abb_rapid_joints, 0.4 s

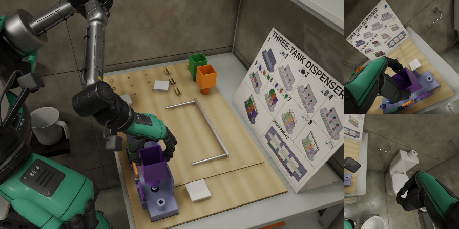R joints 133 91 -73 139 94 -113 68, 313 -318 322, 0 1 -100, 90 -44 -1, 0, tips 15 37 123, 17 49 125, 7 44 68, -10 41 61, -22 40 55. L joints 126 7 -103 106 79 -84 109, 432 -93 170, 0 -1 -100, -98 -17 0, 51, tips 15 -13 124, 24 -78 125, 6 -79 125, -10 -43 55, -22 -42 51. Torso joints 232. Base. Camera 413 -546 729, 10 73 -68, 99 -14 0
T_ROB_R: MoveAbsJ [132.9,90.7,-72.9,139.4,93.6,-112.9,68.3], vmax, fine, tool0;
T_ROB_R: g_MoveTo 0.0;
T_ROB_R: Set_thumb [15.1,36.8,123.0];
T_ROB_R: Set_index [17.4,48.5,124.7];
T_ROB_R: Set_middle [6.7,44.1,68.4];
T_ROB_R: Set_ring [-9.8,41.2,60.8];
T_ROB_R: Set_little [-21.6,40.1,55.0];
T_ROB_L: MoveAbsJ [126.3,6.6,-103.4,105.7,79.1,-84.1,109.4], vmax, fine, tool0;
T_ROB_L: g_MoveTo 50.5;
T_ROB_L: Set_thumb [14.8,-13.0,124.4];
T_ROB_L: Set_index [23.7,-78.4,125.3];
T_ROB_L: Set_middle [6.4,-78.6,125.3];
T_ROB_L: Set_ring [-9.7,-42.7,55.5];
T_ROB_L: Set_little [-22.1,-42.1,50.8];
Set_torso [231.9];
Set_base [0.0,0.0,0.0];

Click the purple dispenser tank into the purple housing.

T_ROB_R: Set_thumb [15.6,39.9,122.2];
T_ROB_R: Set_index [17.2,50.6,124.7];
T_ROB_R: Set_middle [6.7,44.1,68.7];
T_ROB_R: Set_ring [-9.9,41.1,61.2];
T_ROB_R: Set_little [-21.4,39.8,55.3];
T_ROB_L: MoveAbsJ [125.4,6.1,-104.2,105.4,78.3,-83.9,110.4], vmax, fine, tool0;
T_ROB_L: g_MoveTo 36.0;
T_ROB_L: Set_thumb [16.2,-35.8,120.6];
T_ROB_L: Set_index [22.6,-66.2,123.6];
T_ROB_L: Set_middle [6.1,-67.1,122.6];
T_ROB_L: Set_ring [-9.8,-42.4,55.5];
T_ROB_L: Set_little [-21.5,-41.4,50.6];
Set_base [0.1,0.0,0.0];
